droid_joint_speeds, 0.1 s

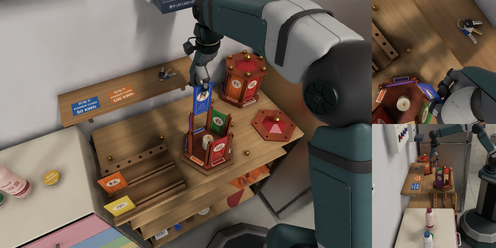R joints 56 28 77 77 -12, 350 -409 269, -45 44 -78, 57 -53 -63, 0, tips 20 63 113, 23 74 97, 5 75 103. Torso joints 576. Base. Camera 317 54 730, 13 -58 -80, -98 -20 -1

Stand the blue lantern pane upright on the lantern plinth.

[0.00, 0.09, 0.22, -0.31, 0.00, 1.00, 0.000, 0.000, 0.000, 0.000, 0.000, 0.000, 0.000, 0.000, 0.000, -0.001, 0.000, 0.000, 0.00]
